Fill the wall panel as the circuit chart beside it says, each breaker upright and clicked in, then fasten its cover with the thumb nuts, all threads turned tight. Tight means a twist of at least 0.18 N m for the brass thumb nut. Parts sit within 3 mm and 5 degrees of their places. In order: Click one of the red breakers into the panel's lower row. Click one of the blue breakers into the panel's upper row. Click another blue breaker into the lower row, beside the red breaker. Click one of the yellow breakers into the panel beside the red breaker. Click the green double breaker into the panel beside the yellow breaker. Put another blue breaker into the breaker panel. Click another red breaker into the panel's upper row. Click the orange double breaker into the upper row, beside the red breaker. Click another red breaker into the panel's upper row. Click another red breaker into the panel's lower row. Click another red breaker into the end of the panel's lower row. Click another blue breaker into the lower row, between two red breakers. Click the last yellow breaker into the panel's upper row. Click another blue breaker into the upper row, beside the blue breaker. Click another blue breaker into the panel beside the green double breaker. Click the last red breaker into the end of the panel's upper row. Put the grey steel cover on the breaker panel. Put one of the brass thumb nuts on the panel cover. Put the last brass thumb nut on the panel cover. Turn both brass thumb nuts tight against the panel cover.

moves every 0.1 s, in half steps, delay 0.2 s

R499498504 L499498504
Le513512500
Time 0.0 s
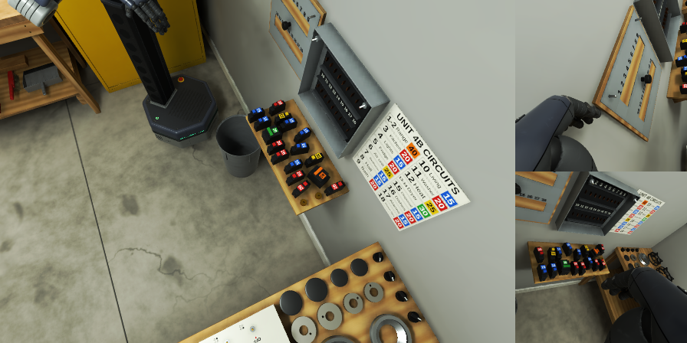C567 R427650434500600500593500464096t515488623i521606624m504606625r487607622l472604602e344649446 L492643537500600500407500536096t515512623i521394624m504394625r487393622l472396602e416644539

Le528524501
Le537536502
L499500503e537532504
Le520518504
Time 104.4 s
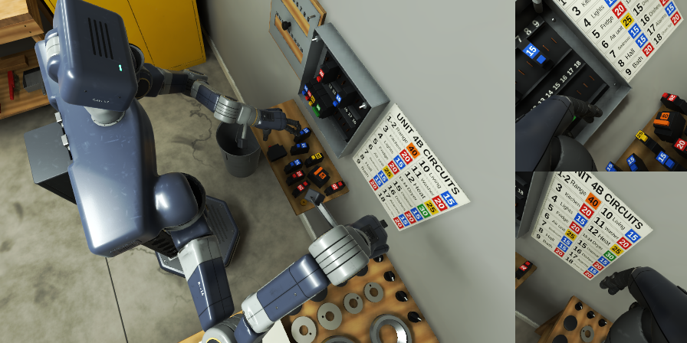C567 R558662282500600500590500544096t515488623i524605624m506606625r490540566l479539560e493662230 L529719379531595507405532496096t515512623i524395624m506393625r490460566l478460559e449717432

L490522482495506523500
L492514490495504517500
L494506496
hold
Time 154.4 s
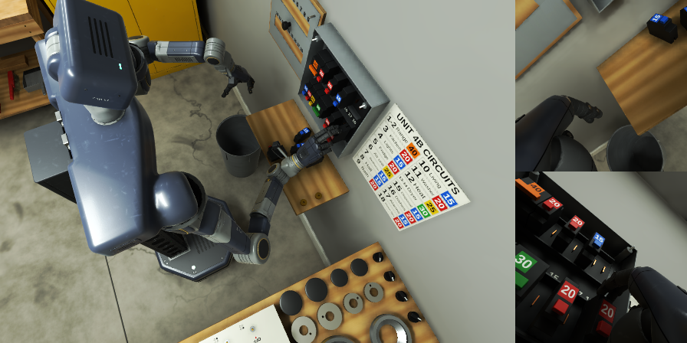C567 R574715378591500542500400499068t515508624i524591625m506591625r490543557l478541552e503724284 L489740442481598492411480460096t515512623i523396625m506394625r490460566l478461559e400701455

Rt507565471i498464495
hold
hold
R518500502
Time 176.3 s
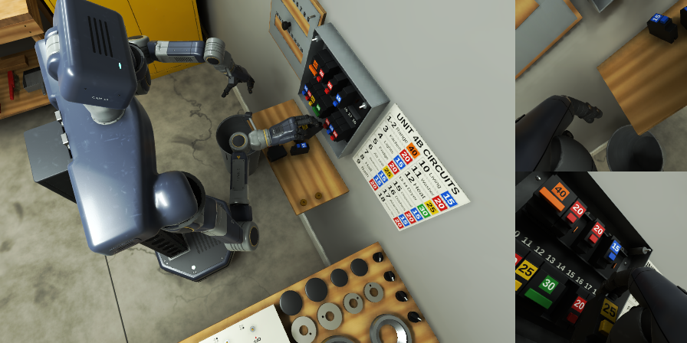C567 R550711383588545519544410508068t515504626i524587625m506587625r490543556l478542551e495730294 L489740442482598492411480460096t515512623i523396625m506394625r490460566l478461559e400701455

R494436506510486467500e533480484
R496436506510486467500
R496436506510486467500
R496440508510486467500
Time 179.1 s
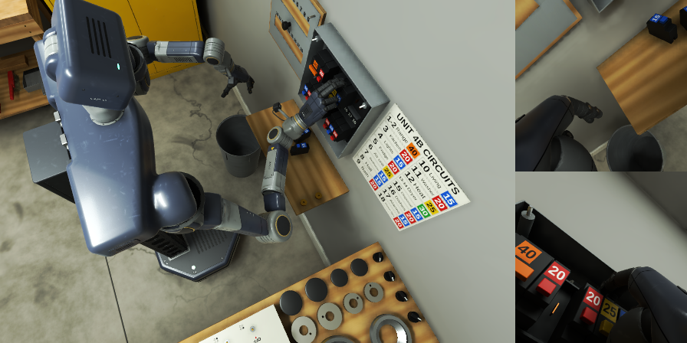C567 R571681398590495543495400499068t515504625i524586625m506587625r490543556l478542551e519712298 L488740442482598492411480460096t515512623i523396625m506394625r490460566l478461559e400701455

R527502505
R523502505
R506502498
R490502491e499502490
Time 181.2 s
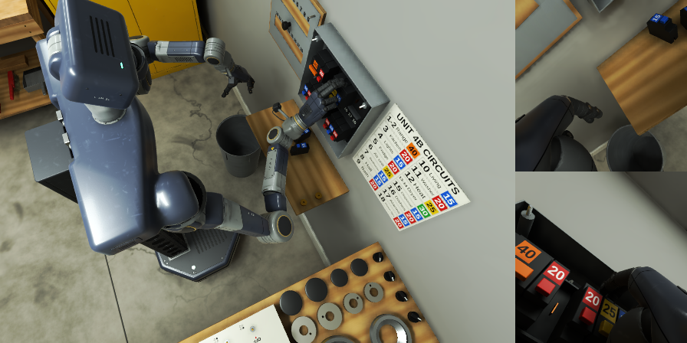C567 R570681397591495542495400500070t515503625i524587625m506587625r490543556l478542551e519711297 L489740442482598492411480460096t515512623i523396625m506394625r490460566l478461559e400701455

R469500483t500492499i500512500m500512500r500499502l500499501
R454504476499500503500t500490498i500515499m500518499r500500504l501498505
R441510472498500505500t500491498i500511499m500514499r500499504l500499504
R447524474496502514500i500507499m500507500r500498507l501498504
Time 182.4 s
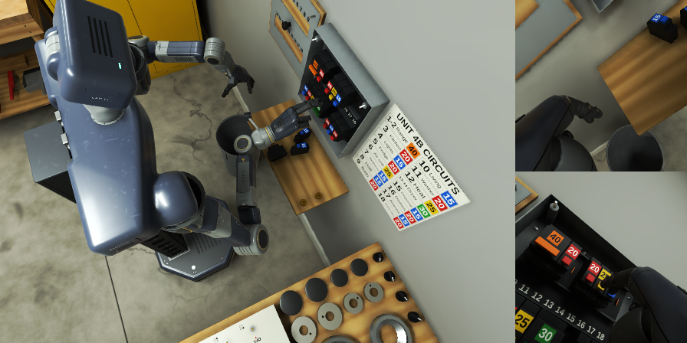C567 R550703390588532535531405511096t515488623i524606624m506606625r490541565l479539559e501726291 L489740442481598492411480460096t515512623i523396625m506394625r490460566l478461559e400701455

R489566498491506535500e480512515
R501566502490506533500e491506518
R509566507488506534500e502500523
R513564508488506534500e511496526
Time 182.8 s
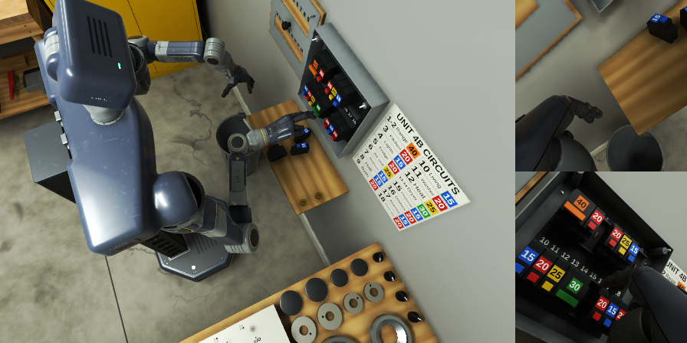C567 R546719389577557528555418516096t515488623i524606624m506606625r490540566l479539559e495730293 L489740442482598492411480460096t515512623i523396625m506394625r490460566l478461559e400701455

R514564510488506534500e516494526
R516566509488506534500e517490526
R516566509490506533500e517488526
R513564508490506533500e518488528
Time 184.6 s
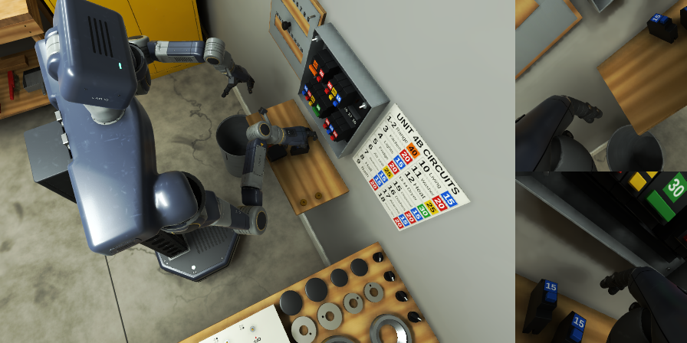C567 R552754393533594507592466521096t515488623i524606624m506606625r490540566l479539559e501726306 L489740442482598492411480460096t515512623i523396625m506394625r490460566l478461559e400701455

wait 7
R510528503499502504500t500511502i500491502m500495500
R522558507498504511500t500518502i500484502m500488500
R524568509494502536500i500485501
R521564505490500556500t500511500i500490500m500488500
R510542503492500543500t500504500i500498499m500489500
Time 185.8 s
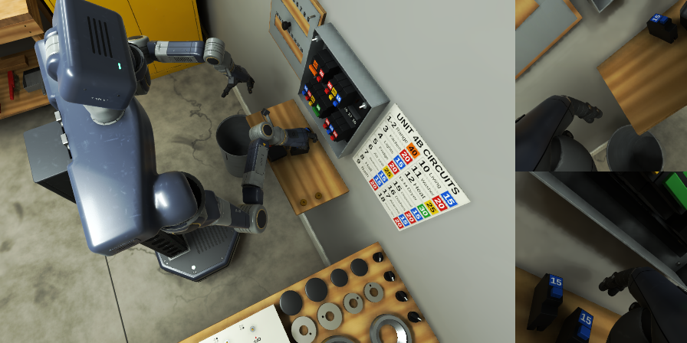C567 R554761394529595506593470520088t515497624i524598626m506601625r490540566l479539559e502726308 L489740442482598492411480460096t515512623i523396625m506394625r490460566l478461559e400701455

R502522499498500520500t500499500i500501500m500495500
R497512497500500506500t501514500i499495501m500496500
Rt503542493i499482500m500485498r500500498l500501498
Rt505563479i498469497m500472494r500500497l501500497
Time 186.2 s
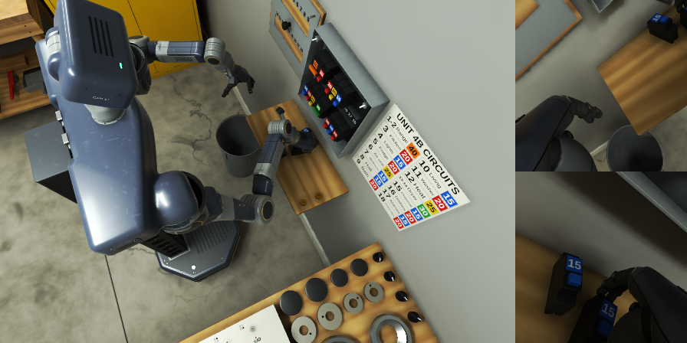C567 R556771396500600500598500520073t515503624i524591625m506590625r490540566l479539559e506721314 L489740442481598492411480460096t515512623i523396625m506394625r490460566l478461559e400701455

Rt507566472i498463494m500467491l501501497
R501498497m499466491r500500497l501501497
R499490498502500493500r500500497e504498494
R497480497504500486500l500500498
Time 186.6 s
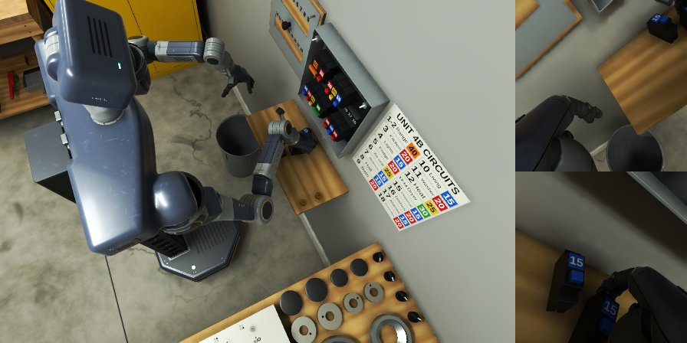C567 R555772395500600500598500520068t515508625i524591626m507591625r490540563l479539557e506721314 L489740442482598492411480460096t515512623i523396625m506394625r490460566l478461559e400701455

R494470494505500477500r500500497l500500498
R489462493507500470500
R487458494506500468500r500501497l500501498
R487454492506500468500
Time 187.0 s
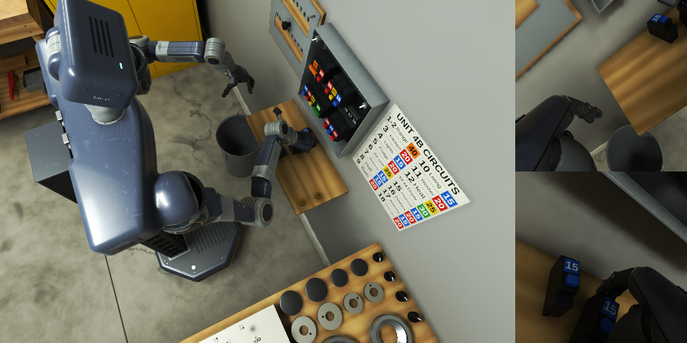C567 R555768395510600502597490520068t514508624i524590626m506591625r490540560l479540554e506722311 L489740442481598492411480460096t515512623i523396625m506394625r490460566l478461559e400701455

R482442489505500473500
R480430484507500477500r499501499l500501499
R485424480507502472500e493506479
R488426477508502468500e495504479
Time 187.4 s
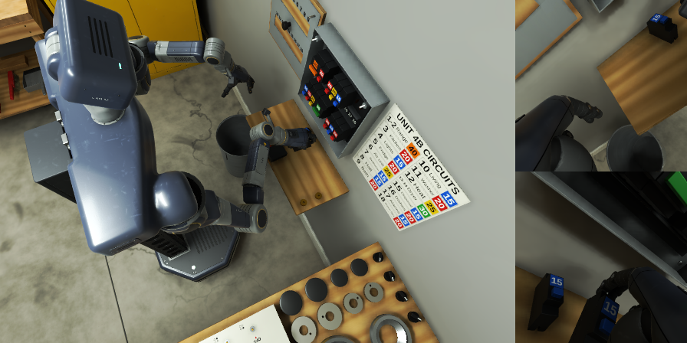C567 R553757394532595507593467519068t514507624i524590626m506590625r490541558l479541552e502726307 L489740442482598492411480460096t515512623i523396625m506394625r490460566l478461559e400701455

R490426476507502466500r500501499l500500499
R491426474509504465500
R493426475508502463500
R493426475508502463500
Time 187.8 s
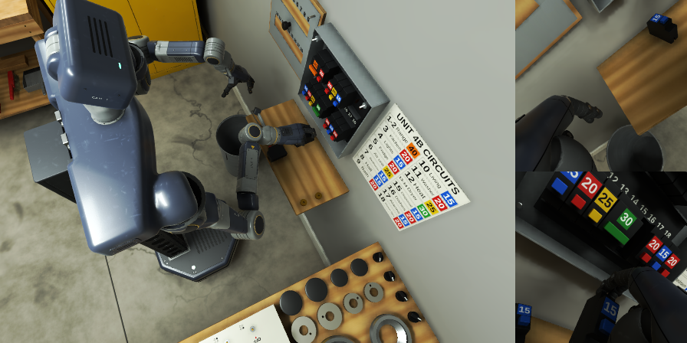C567 R551741390553584511582446516068t514507624i524590626m506590625r490542557l478542551e499728302 L489740442482598492411480460096t515512623i523396625m506394625r490460566l478461559e400701455

R493426475508502463500e499500479
R494428477509500465500e503498478
R498430477511496464500t509566471r500501499e503498472
R503432478509492465500e505496465
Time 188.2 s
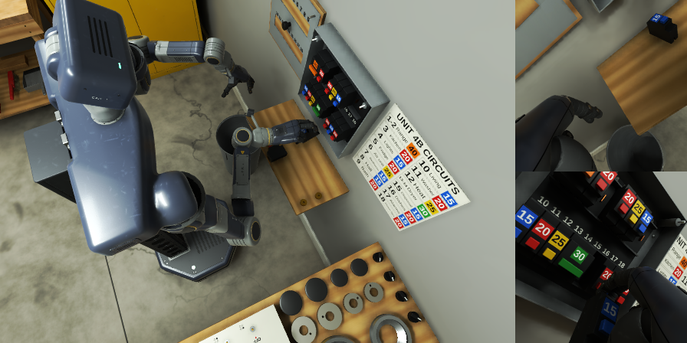C567 R550723385574565515564424510068t514507625i524589626m506590625r490542556l478542551e497729297 L489740442482598492411480460096t515512623i523396625m506394625r490460566l478461559e400701455

R505430479509488465500e512490460
R505432479509488465500e517484458
R505432479509488465500
R505432479509486465500
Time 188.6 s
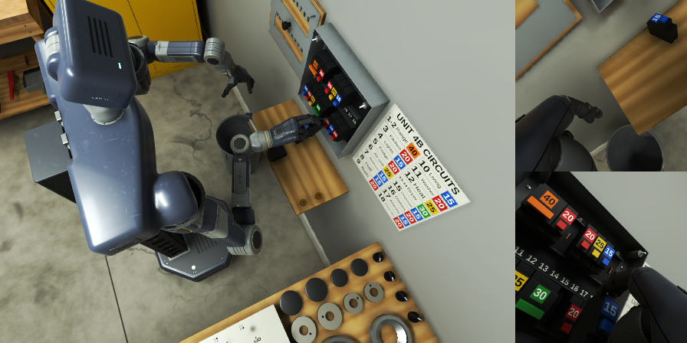C567 R551707381588542524542409507068t515507624i524589626m506590625r490543556l478542551e498728289 L489740442482598492411480460096t515512623i523396625m506394625r490460566l478461559e400701455

R506432481509486465500
R509436482508488468500
R518448490506490475500
R527462497506492481500
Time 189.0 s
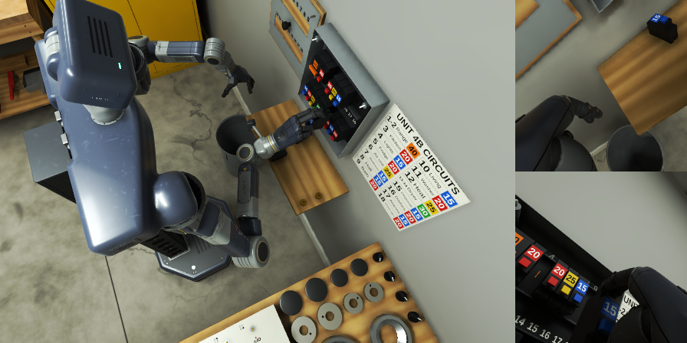C567 R553691378592516535515401503068t515506624i524589626m506589625r490543556l478542551e503723280 L489740442482598492411480460096t515512623i523396625m506394625r490460566l478461559e400701455

R527478503504496488500
R521490505
R511496502
hold
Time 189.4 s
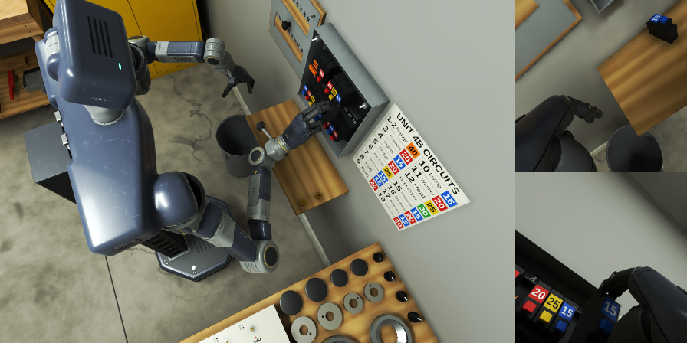C567 R558682377591500541500400500068t515507624i524589626m506589625r490543556l478542551e509717278 L489740442481598492411480460096t515512623i523396625m506394625r490460566l478461559e400701455

hold
hold
hold
hold
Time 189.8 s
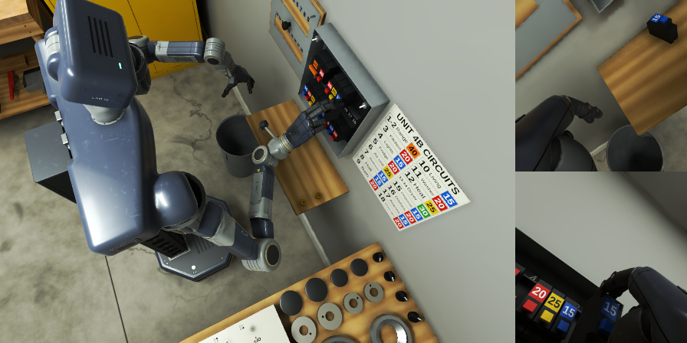C567 R560682378591500541500400500068t515507624i524589626m506589625r490543556l478542551e510717278 L489740442482598492411480460096t515512623i523396625m506394625r490460566l478461559e400701455

hold
R497500499
hold
hold
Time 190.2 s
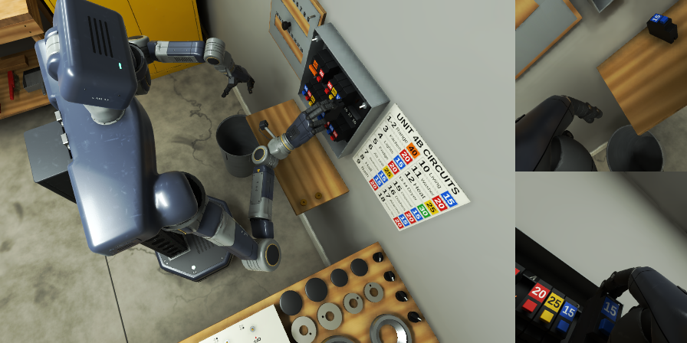C567 R560682378591500541500400500068t515507624i524589626m506589625r490543556l478542551e510717278 L489740442481598492411480460096t515512623i523396625m506394625r490460566l478461559e400701455

hold
R507496502495500498500
R520494508490500495500
R532496514
R544498517
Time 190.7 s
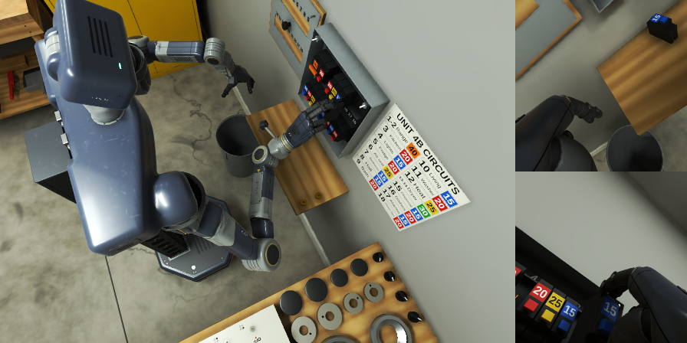C567 R560682378591500541500400501068t515507624i524589626m506589625r490543556l478542551e510716278 L489740442482598492411480460096t515512623i523396625m506394625r490460566l478461559e400701455

R547498520
R545498518e527478522
R535498515
R527498512
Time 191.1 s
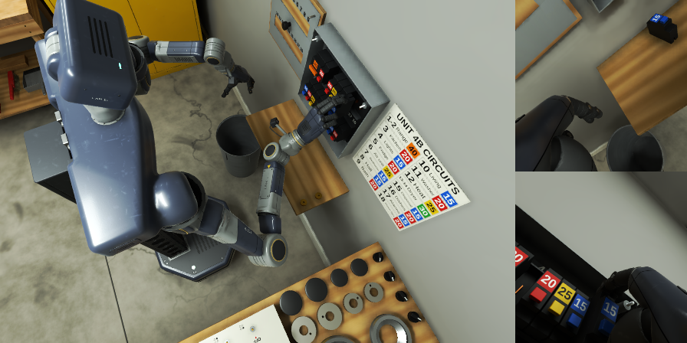C567 R570682383591500541498400504068t515506624i524589626m506589625r490543556l478542551e515713282 L489740442481598492411480460096t515512623i523396625m506394625r490460566l478461559e400701455

R515498506
hold
hold
hold
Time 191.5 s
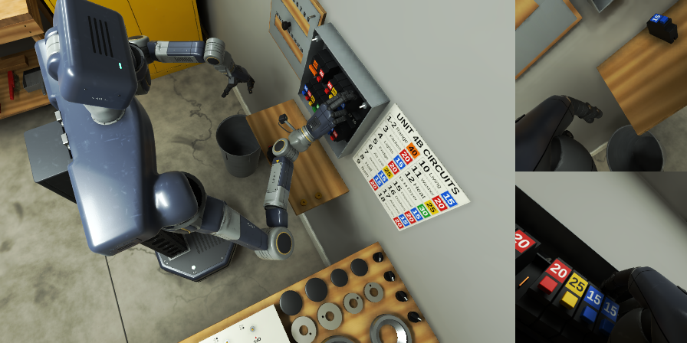C567 R576682386591500541498400504068t515506624i524589626m506589625r490543556l478542551e518710285 L489740442482598492411480460096t515512623i523396625m506394625r490460566l478461559e400701455

R514500504
R525500506
R527500505
R528500507
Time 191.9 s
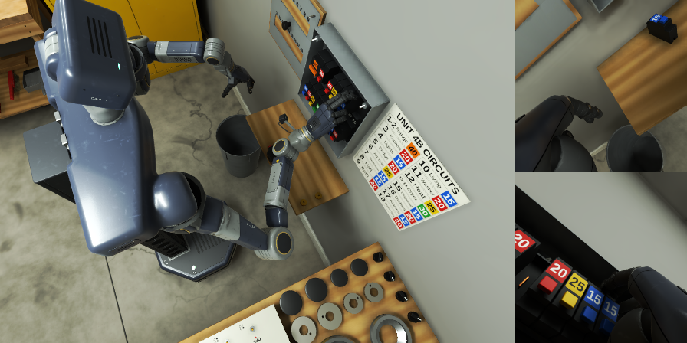C567 R576682386591500541498400504068t515506624i524589626m506589625r490543556l478542551e519710286 L489740442482598492411480460096t515512623i523396625m506394625r490460566l478461559e400701455

hold
R523500505
R506500498
R489498493
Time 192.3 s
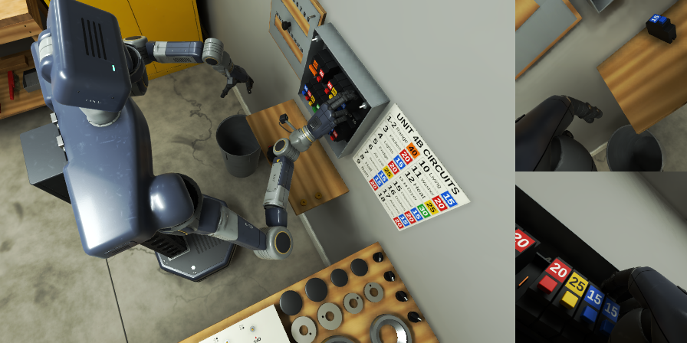C567 R576682386591500541498400504068t514505624i524588625m506588625r490543556l478542551e519710286 L488739441482598492411480460096t515512623i523396625m506394625r490460566l478461559e400701455

R487498492
R487498494
Rt507567473
hold
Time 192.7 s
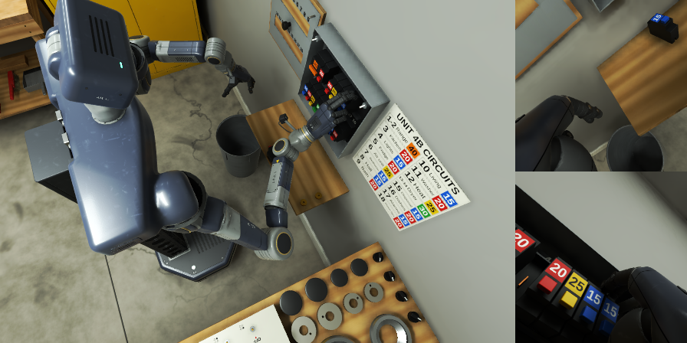C567 R576682386591500541498400504068t515506624i524589625m506589625r490543556l478542551e518711285 L490740442481598491411479460096t515512623i523396625m506394625r490460566l478461559e400701455

R488498496
hold
Rt504554484i498474497m500476495
R490498495t501520499i499491500m500491499
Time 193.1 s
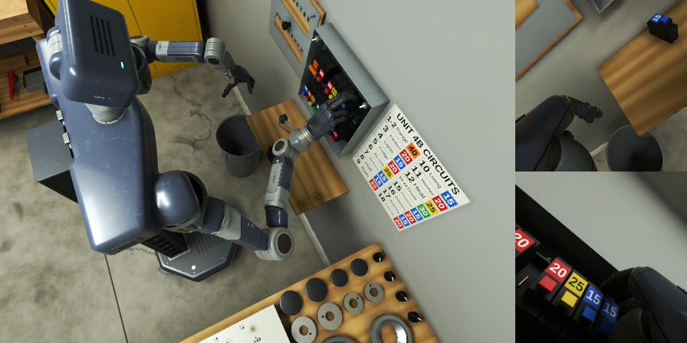C567 R576682385591500541498400504068t515506624i524589626m506589625r490543556l478542551e518711285 L489740442481598492411480460096t515512623i523396625m506394625r490460566l478461559e400701455

R492498496t500499500i500501500m500501500
Rt500497500i500502500m500502500
R490498495t500497499i500503500m500503500
R482500489t500497499i500504500m500504500
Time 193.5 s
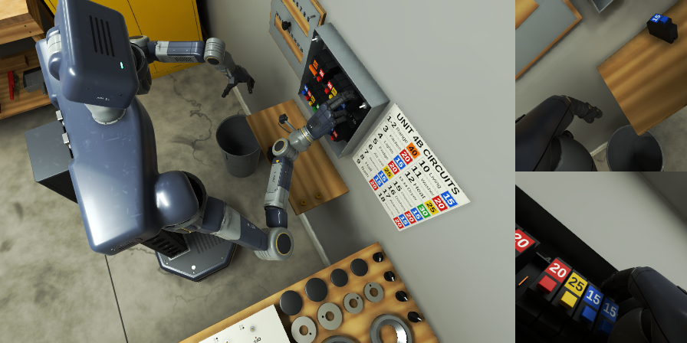C567 R576682385591500541498400504072t515504624i524590625m506590625r490543556l478542551e518711285 L489740442481598492411480460096t515512623i523396625m506394625r490460566l478461559e400701455

R471500485t500488499i500511500m500511500r500498504l500499504
R455502480498500501500t500483498i500513499m500514500l500499503
R441508476497500503500t500487499r500498507l501498506e476518474
R442522484496498512500t500495500l500500503
